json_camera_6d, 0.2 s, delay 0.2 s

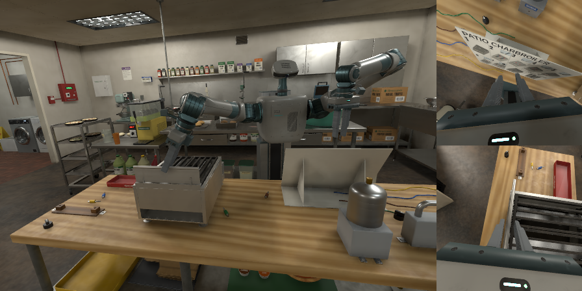R -197 83 819, -43 84 33, 19 -27 94, 28. L 549 -52 966, 4 95 30, -96 12 -26, 35. Base. Camera 553, -6 -96 -27
{"right": {"position": [-0.197, 0.083, 0.819], "rotation": [-0.884, -0.465, 0.047, 0.194, -0.272, 0.943], "gripper": 0.028}, "left": {"position": [0.549, -0.052, 0.966], "rotation": [0.287, 0.278, -0.917, -0.957, 0.122, -0.263], "gripper": 0.035}, "base": [0.000, 0.000, 0.000]}

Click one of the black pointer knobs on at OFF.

{"right": {"position": [-0.157, 0.021, 0.854], "rotation": [-0.969, -0.246, 0.028, 0.102, -0.296, 0.950], "gripper": 0.028}, "left": {"position": [0.627, -0.030, 0.864], "rotation": [0.402, 0.349, -0.846, -0.916, 0.143, -0.375], "gripper": 0.035}, "base": [0.000, 0.000, 0.000]}
